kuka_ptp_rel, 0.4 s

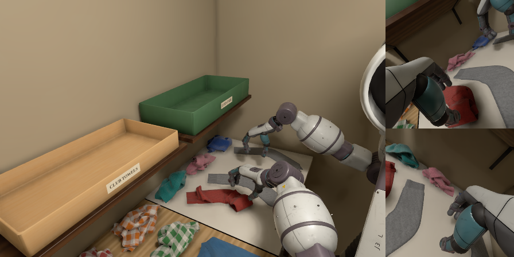R joints 3 13 -4 126 10 -82 7, 518 -206 887, 3 1 -100, 100 9 3, 60, tips 21 18 153, 30 98 155, 5 98 154. L joints 3 37 -43 131 -18 -60 51, 445 66 865, 34 -7 -94, -91 20 -35, 65, tips 21 -15 153, 30 -100 155, 6 -101 154. Torso joints 569. Base. Camera 81 824 1518, 57 -71 -41, -79 -61 -5

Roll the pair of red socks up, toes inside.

R: PTP_REL {A1 0.06, A2 -0.01, A3 -0.01, A4 -0.11, A5 0.01, A6 0.01, A7 -0.01}
R: GRIP(59.5)
L: PTP_REL {A1 -4.70, A2 0.29, A3 1.14, A4 -0.53, A5 -8.12, A6 6.16, A7 4.20}
L: GRIP(65.5)
